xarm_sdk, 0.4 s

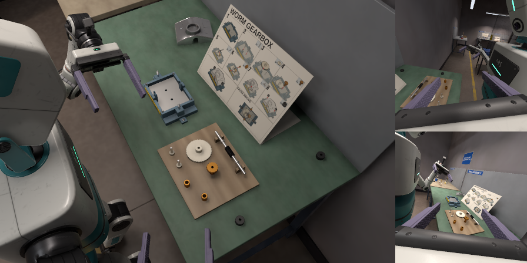R 280 -266 234, 47 87 -12, 88 -45 14, 128. L 304 124 286, 3 -95 -31, -95 -12 28, 128. Base. Camera 250 -445 936, 25 48 -84, 88 -48 -2
right.set_servo_cartesian([279.7, -265.7, 233.7, 130.3, -79.3, 111.8])
right.set_gripper_position(850)
left.set_servo_cartesian([304.2, 123.6, 285.5, 137.8, -65.3, -43.2])
left.set_gripper_position(850)
base.move(0.0, 0.0, 0.0)

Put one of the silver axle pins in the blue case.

right.set_servo_cartesian([279.7, -265.8, 233.8, 130.3, -79.3, 111.9])
left.set_servo_cartesian([315.2, 69.1, 256.9, 141.6, -51.4, -44.8])
